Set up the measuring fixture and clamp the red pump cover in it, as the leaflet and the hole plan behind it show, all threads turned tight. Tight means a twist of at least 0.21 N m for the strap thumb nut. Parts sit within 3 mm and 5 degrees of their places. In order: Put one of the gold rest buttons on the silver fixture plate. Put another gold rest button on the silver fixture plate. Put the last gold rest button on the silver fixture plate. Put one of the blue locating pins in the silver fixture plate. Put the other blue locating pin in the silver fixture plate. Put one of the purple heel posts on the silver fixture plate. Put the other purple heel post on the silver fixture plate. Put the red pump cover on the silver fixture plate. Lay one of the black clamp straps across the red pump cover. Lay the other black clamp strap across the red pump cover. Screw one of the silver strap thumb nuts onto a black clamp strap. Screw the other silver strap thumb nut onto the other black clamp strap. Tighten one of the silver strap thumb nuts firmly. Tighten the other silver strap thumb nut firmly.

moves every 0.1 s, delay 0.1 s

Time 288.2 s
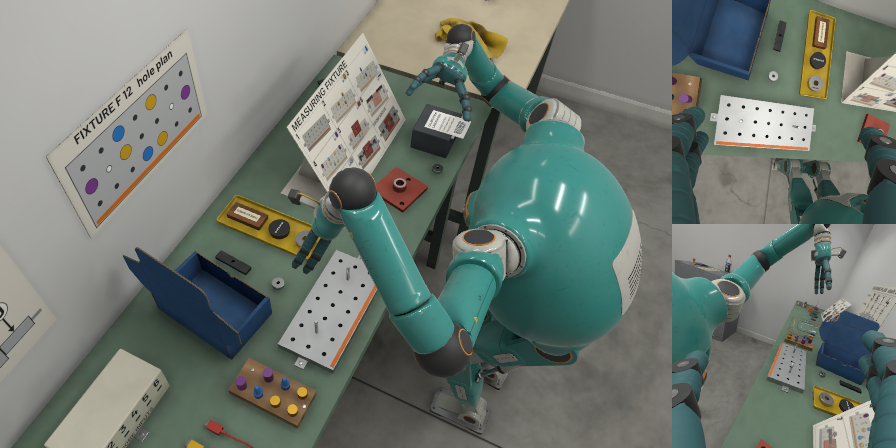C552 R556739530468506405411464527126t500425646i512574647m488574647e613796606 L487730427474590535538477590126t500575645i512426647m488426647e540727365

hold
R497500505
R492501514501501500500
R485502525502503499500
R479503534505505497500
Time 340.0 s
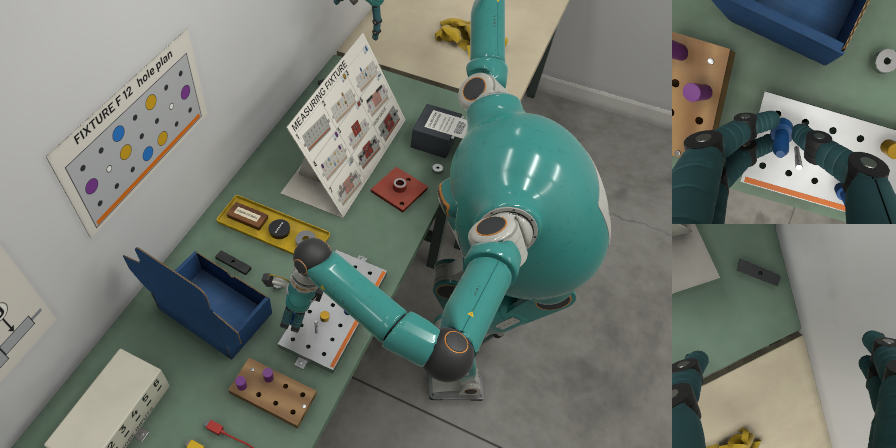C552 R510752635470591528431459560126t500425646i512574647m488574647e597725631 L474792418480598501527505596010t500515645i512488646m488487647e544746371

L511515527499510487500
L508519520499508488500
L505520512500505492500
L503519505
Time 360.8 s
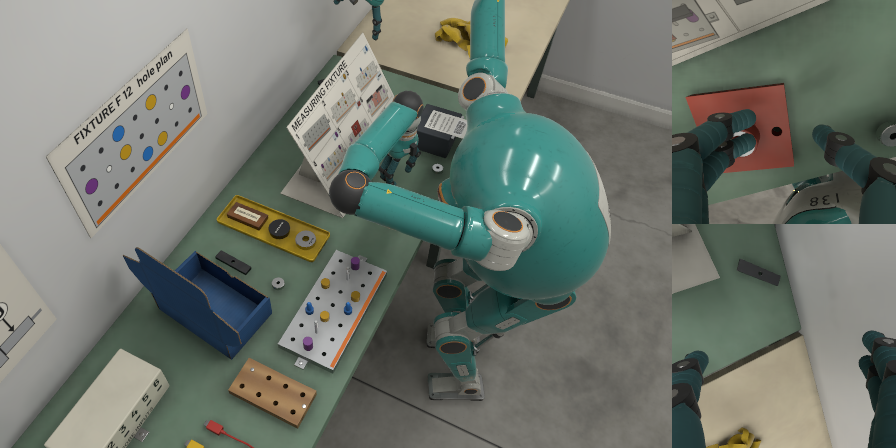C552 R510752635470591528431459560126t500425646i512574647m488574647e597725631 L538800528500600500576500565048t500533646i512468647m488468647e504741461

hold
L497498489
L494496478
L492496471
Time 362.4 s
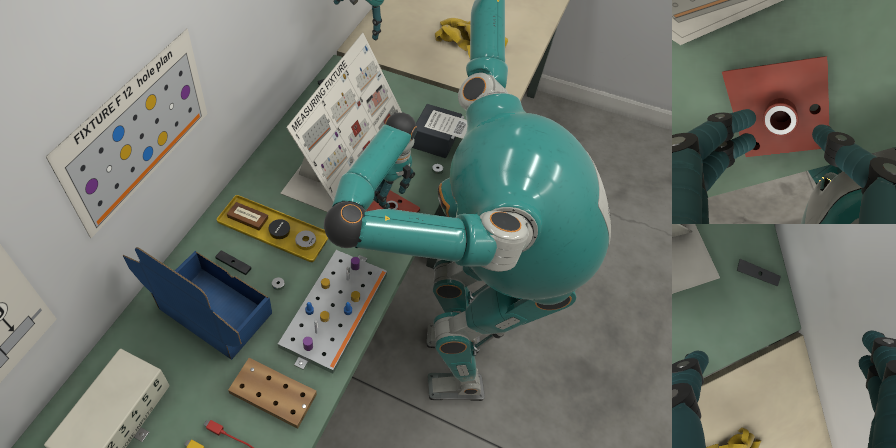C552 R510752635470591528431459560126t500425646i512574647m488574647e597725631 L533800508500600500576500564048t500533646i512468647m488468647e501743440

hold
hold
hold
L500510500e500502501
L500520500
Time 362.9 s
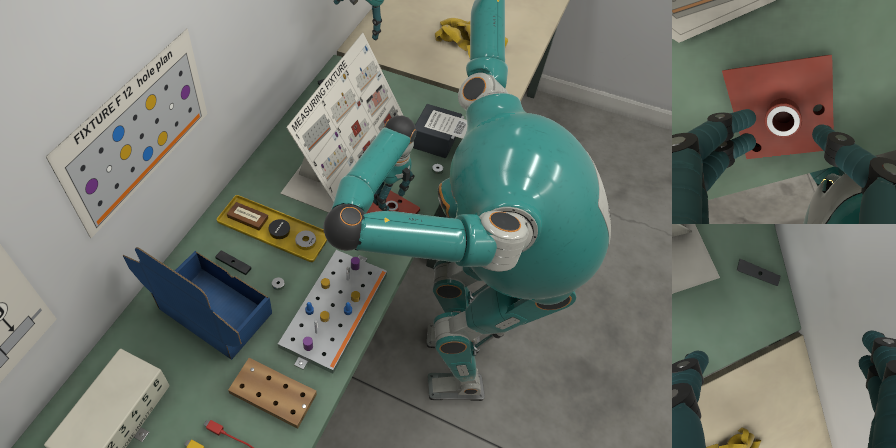C552 R510752635470591528431459560126t500425646i512574647m488574647e597724631 L532802508500600500576500565048t500533646i512468647m488468647e501744439

L500521500
L500516500
L500508500
hold
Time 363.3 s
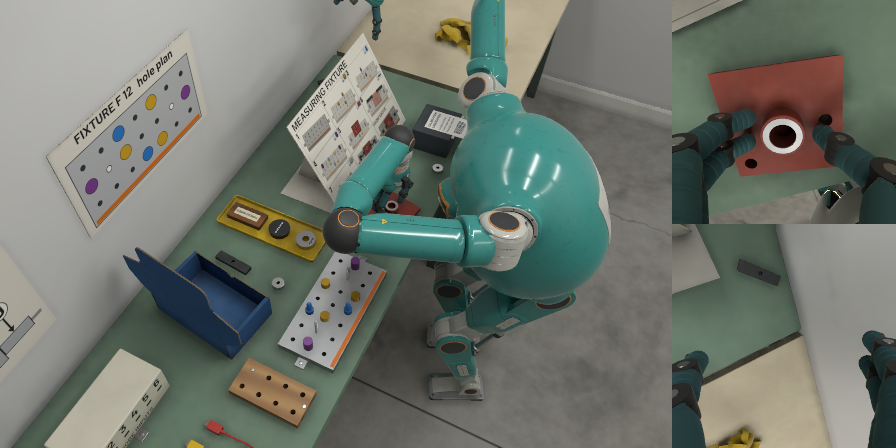C552 R510752635470591528431459560126t500425646i512574647m488574647e597724631 L533809508500600500577500564048t500533646i512468647m488468647e501747440

hold
R499506502500499500500t500504500i500496500m500496500 L500499500t500496500i500505500m500504500
R498513503499497499500t500512500i500488500m500488500 Lt500495500m500505500
R498517504498494498500 L500499500t500495500i500505500m500505500
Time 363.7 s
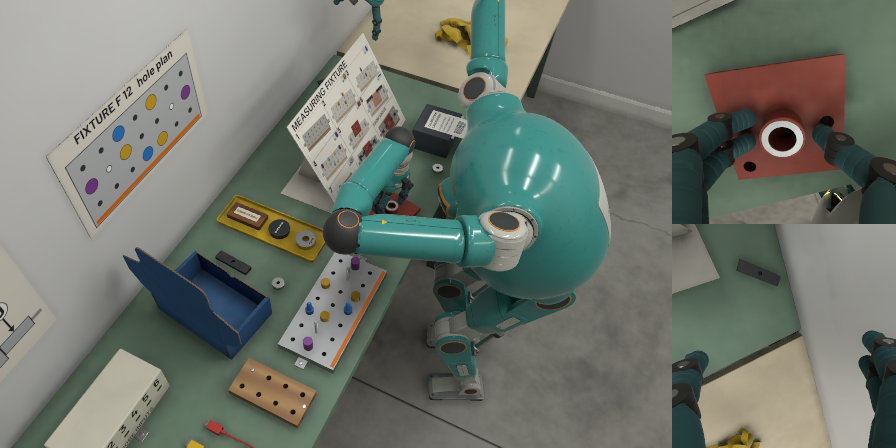C552 R510753636470591528431459560126t500426646i512573647m488573647e597724631 L533810508500600500576500564047t500533646i512469647m488468647e501748440

R498518504498491497500t500510499i500490499m500490499 Lt500495500i500505500m500505500
R497517505498489497500t500507500i500489500m500489500 Lt500495500i500505500m500505500
R497517505497487497500t500506500i500489500m500489500 Lt500495500i500505500m500505500
R498517504497487496500t500506500i500488500m500488500 Lt500495500i500506500m500505500
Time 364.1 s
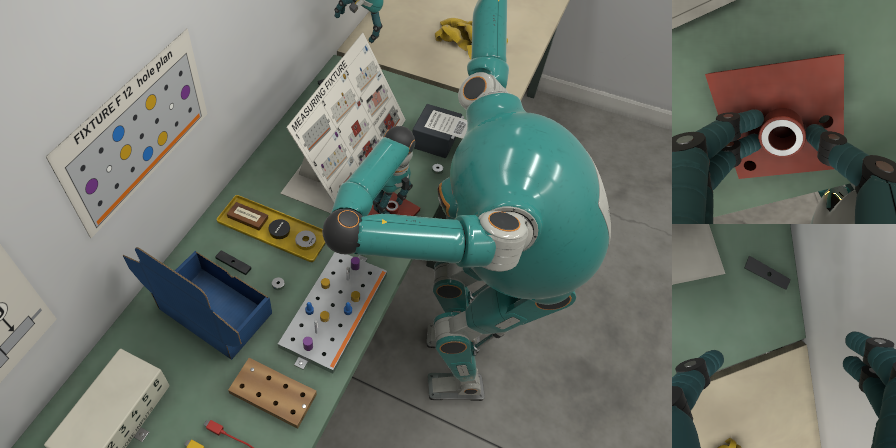C552 R509760637470593522423463552101t500440646i512558647m488558647e598724631 L533809508500600500576500564034t500526646i512476647m488475647e501748440

R498517504498487496500t500506500i500489500m500489500 Lt500499500i500501500m500501500
R497517504498487496500t500507500i500488500m500488500 Lt500493498i500505498m500505499
R497517503498487495500t500508500i500488500m500488500 Lt500487495i500510496m500509497
R497517503498487495500t500509500i500488500m500488500 Lt500482494i500513496m500513496
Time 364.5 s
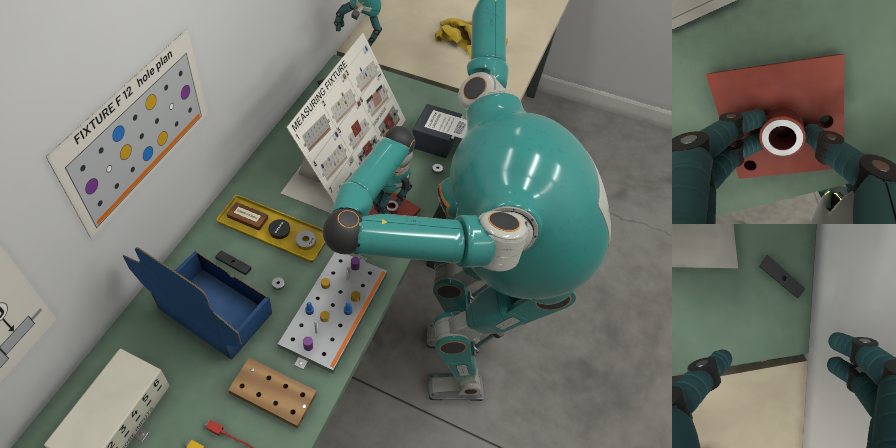C552 R508769639473596511411471534076t500448646i512542647m488542647e596726632 L533809508500600500576500564030t500524646i512477647m488477647e501748440

R498517503498487495500t500509500i500488500m500488500 L500499500t500483494m500512496
R498517503499487496500t500509500i500489500m500489500 L500493500i500513496m500512496
R497518503499487496500t500509500i500495500m500495500 L500486499
R497517503499487495500t500512500i500496500m500496500 L498477496500502500500m500513496
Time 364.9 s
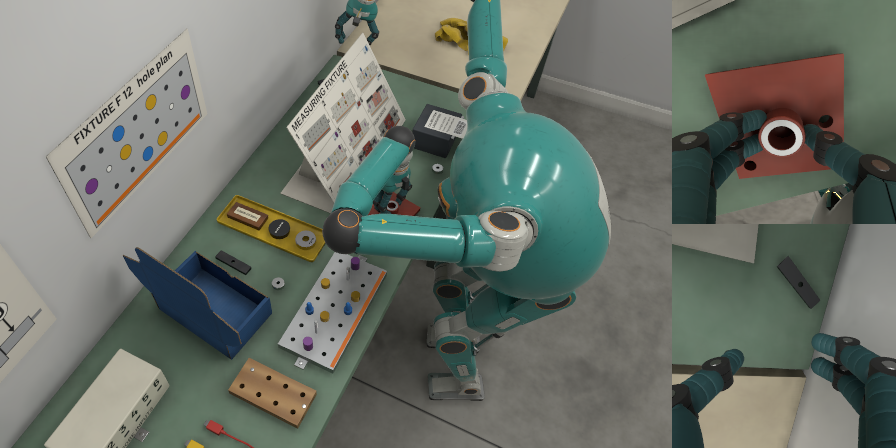C552 R507776640478597505404477518055t500458646i512530647m488530647e594728633 L533809508500600500576500564029t500523645i512478647m488477646e501747440

R498517502500487495500t500512500 L495469491500505500500
R498517501500487495500t500502499i500496499m500496499 L491469482500510500500
R498517500500487495500t500506498i500493498m500493498 L487474474500514500500
R498517499500487495500t500503499i500498499m500498499 L485480471500517500500
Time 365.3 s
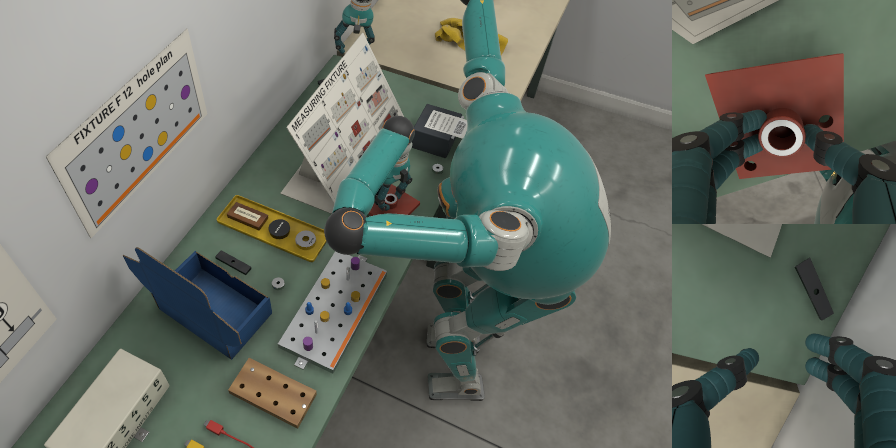C552 R506783641484599501401484499039t500470646i512526647m488526647e589732635 L530797503500600500581500558029t500523645i512478647m488477646e502741434

R499517498500487495500t500510498i500496499m500496499 L484485470500518500500
R499517496501487496500t500513497i500493498m500493498 L484488469499519500500
R499516494501487496500t500500501i500503501m500503501 L484490468499519500500
R497515491501487495500t500495502 L483492468500518500500
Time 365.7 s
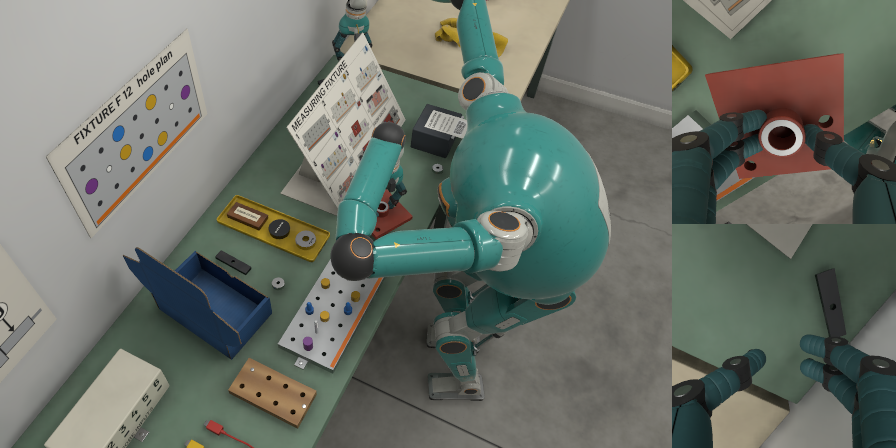C552 R505791640492600499403491479024t500478643i512520645m488520645e585735636 L523791490500600500594500535029t500523645i512478647m488477646e506741418

R494514490502488495500 L483494468500518500500
R488513489502490497500 L483495468499519500500
R483512489501492498500 L483495468499519500500
R477509490500495498500 L483495468500518500500
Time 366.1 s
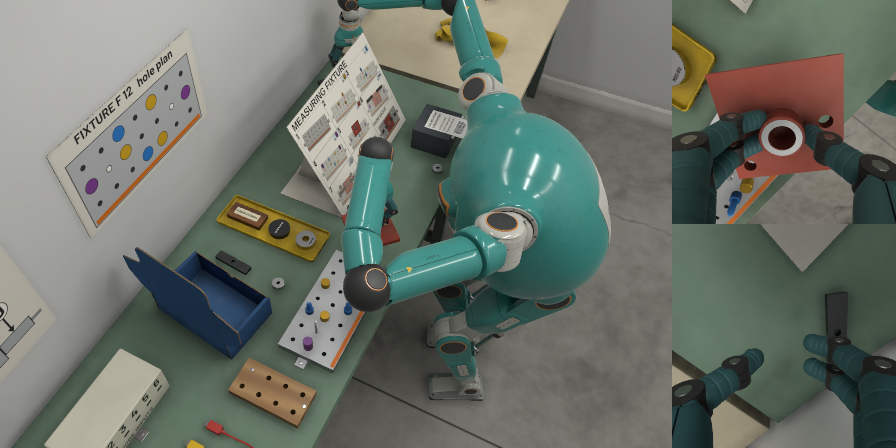C552 R501798635498600500408499460034t500474645i512525646m488525646e576743637 L515788474500600500600500504029t500523645i512478647m488477646e514744399

R472508490500498499500 L483496468500518500500
R475509491 L483496467499519500500
R481511493 L483496467499519500500
R490513497 L484497468500519500500
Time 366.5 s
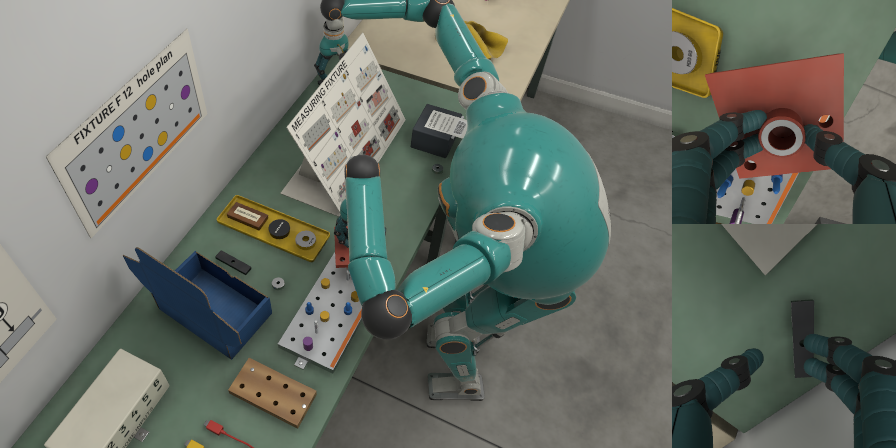C552 R491802631500600500409500457034t500474645i512525646m488525646e564751635 L507787460500600500597500476029t500523645i512478647m488477646e523745387

R496513499 L483498468500519500500
R500509500 L483500467499519500500e521497482
R500503500 L482501467499518500500
L483504468500514500500
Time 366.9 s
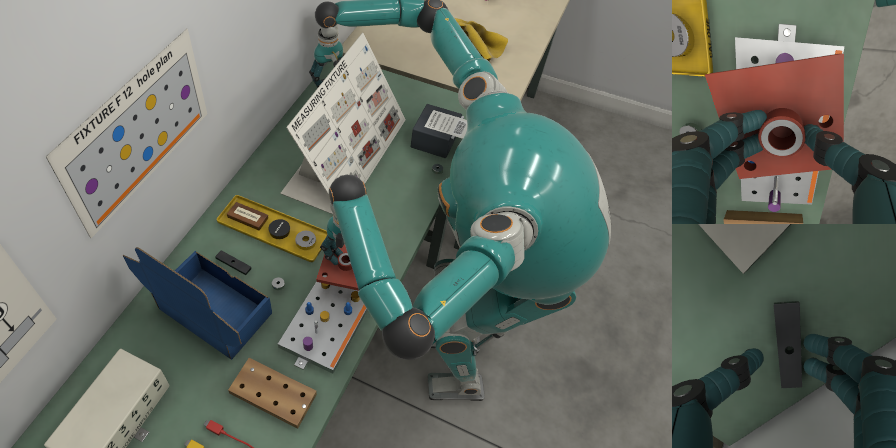C552 R489806630500600500409500458034t500474645i512525646m488525646e563753635 L500787446500600500587500450029t500523645i512478647m488477646e532745379

L484508470500511500500
L489513480
L495514491500502501500
L499508497
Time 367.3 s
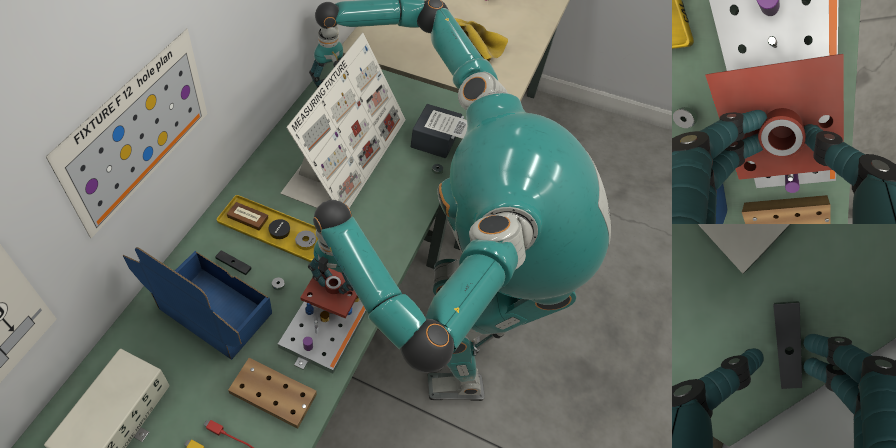C552 R489806630500600500409500458034t500474645i512525646m488525646e563752635 L494791435500600500580500440029t500523645i512478647m488477646e537746375

hold
hold
hold
hold
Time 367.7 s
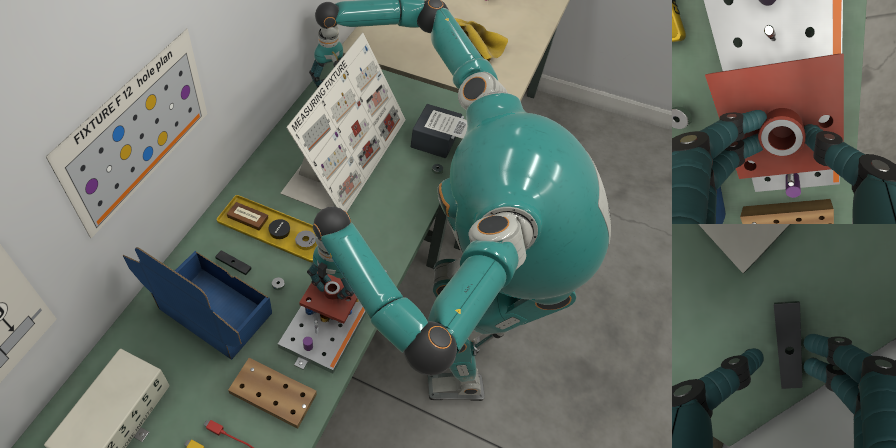C552 R489806630500600500409500458034t500474645i512525646m488525646e563752635 L494793435500600500579500439029t500523645i512478647m488477646e538746374

R496504502500499501500 L500502501500501500500
R493507504 L500504501500502501500
R495510503499499500500 L500505500
R498511501e499500500 L500504500
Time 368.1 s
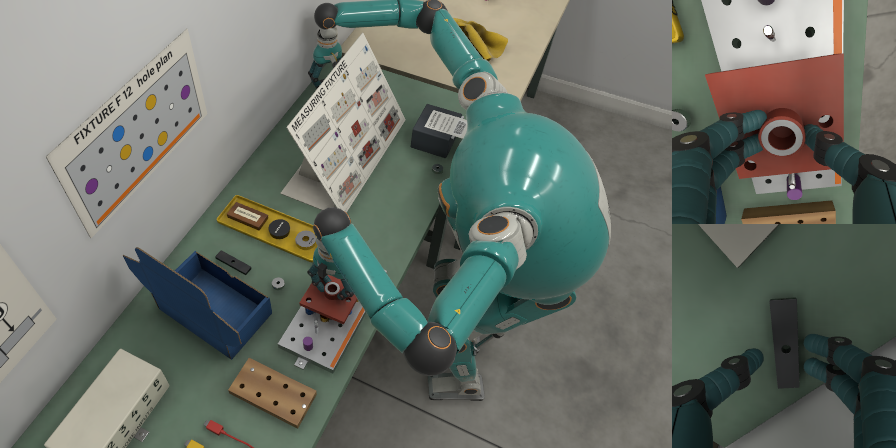C552 R487808631499600500410499457034t500474645i512525646m488525646e562754635 L494794435499600500579501438029t500523645i512478647m488477646e538747374

R500511500 L500505500
R500509500 L500505500
L500506500
L500507500
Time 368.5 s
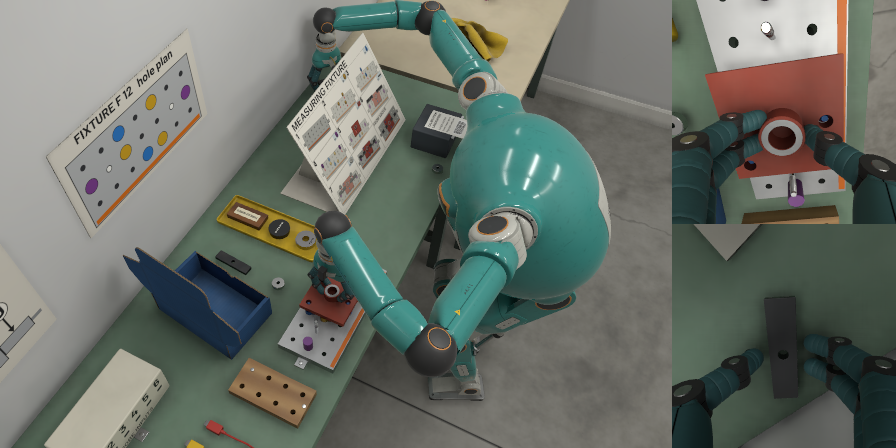C552 R487812632499600499410499456034t500474645i512525646m488525646e562754635 L494797435499600500578501438029t500523645i512478647m488477646e538748374

Ri500501500m500501500 L500508500
L500507500
L500504500
R500502500m500501501
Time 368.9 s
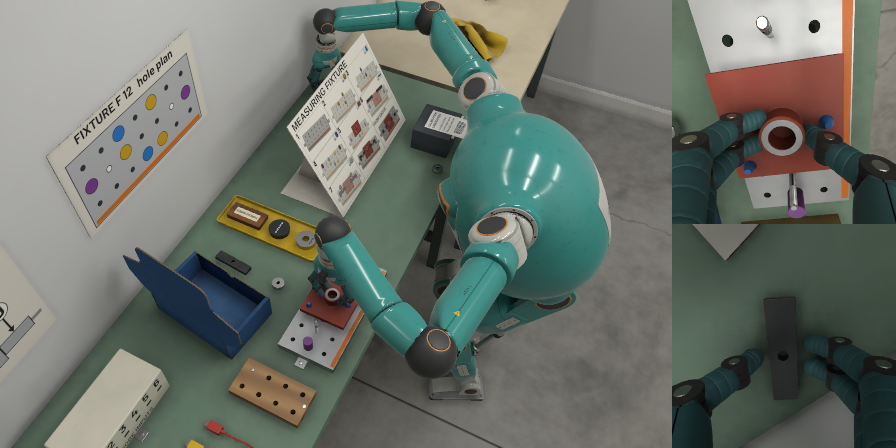C552 R487812632499600499410499456034t500474645i512525646m488525646e562754635 L494801435499600501578501438029t500523645i512478646m488477646e538749374

hold
Rt500499501m500501501
Rt500503500i500496500m500497500 L500502501t500488496i500510497m500510497
R501503500500500500500t500504500m500495500 L500501500t500496499i500503499m500503499
R501503499t500505500i500496500 L500500500t500501500i500499500m500499500
Rt500505500i500496500m500495500 Lt500502500i500498500m500498500
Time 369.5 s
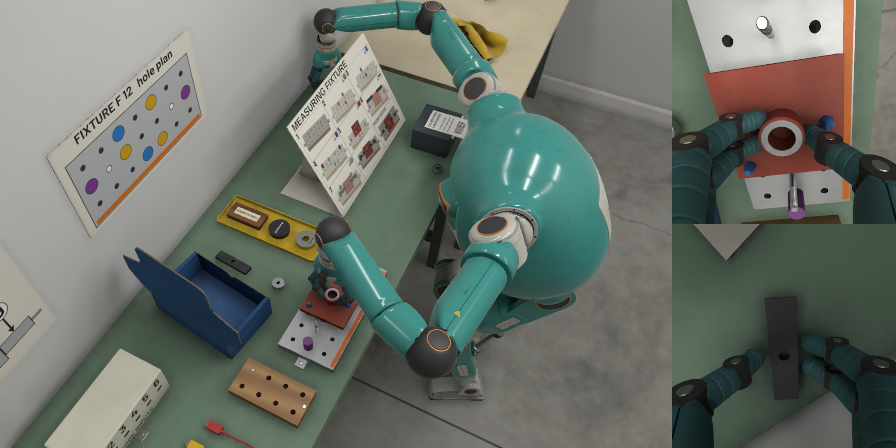C552 R487812632499600500410499456030t500475645i512522646m488522647e562754635 L494801435499600501578501438030t500524645i512477647m488476646e538749374

Rt500505500i500496500m500495500 L500498500t500502500m500498500
Rt500505500i500496500m500495500 L500493500i500499500m500499500
Rt500505500i500496500m500501500 L499486501
Rt500499500i500495500 L498480502500499500500
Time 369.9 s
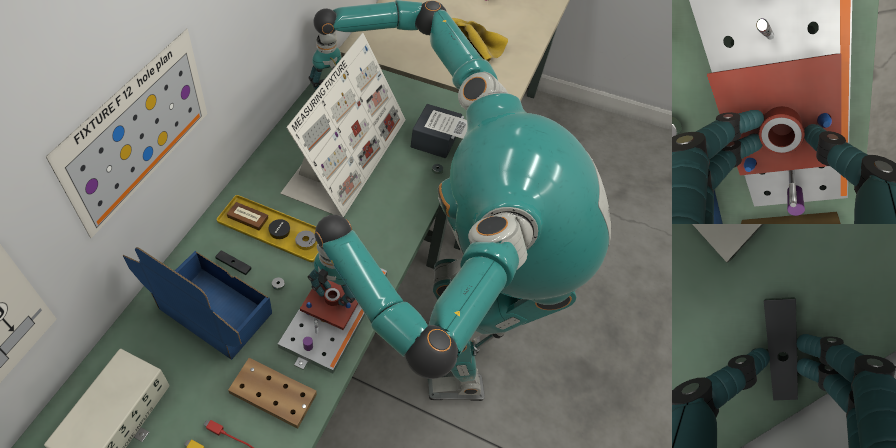C552 R487812631499600500410499456022t500479646i512518647m488518647e562754635 L494798435499600501578501438034t500526646i512475647m488474647e538748374

Rt500503499i500499499m500497499 L495477504500497501500
Rt500507497i500496498m500493498 L489481507501494503500
Rt500511496i500494497m500490497 L483487510501490505500
Rt500511497i500493498 L482492511502486506500t500501500
